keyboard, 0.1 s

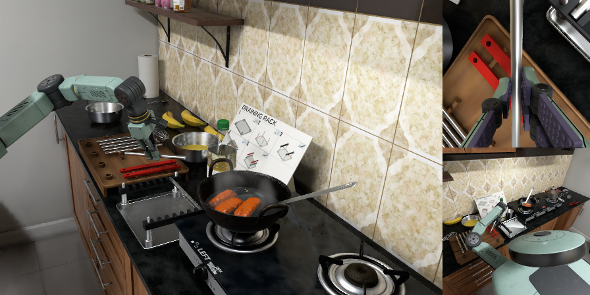R -203 572 1275, 21 93 30, -27 35 -90, 11. Base. Camera 699, 1 39 92, 100 -4 0

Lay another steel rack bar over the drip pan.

> d13 f1 s24 i3 e6 l1 x5
